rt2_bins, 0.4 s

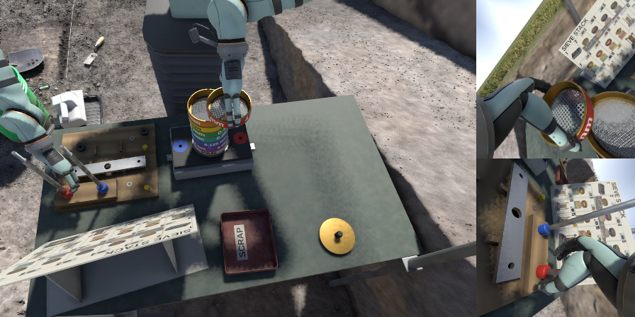R 557 -354 796, 28 -21 -93, 60 80 0, 55, tips 13 6 104, 17 74 105, 4 73 105. L 472 109 1033, 1 0 -100, -99 -12 -1, 81, tips 12 18 99, 18 -96 100, 3 -95 102. Base. Camera 900 89 1587, -46 6 -89, 4 100 4

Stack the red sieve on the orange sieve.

0 128 128 128 128 128 128 80 128 128 128 128 128 128 128 128 128 97 90 126 128 127 132 0 128 128 128 128 128 128 128 128 128 128 128 128
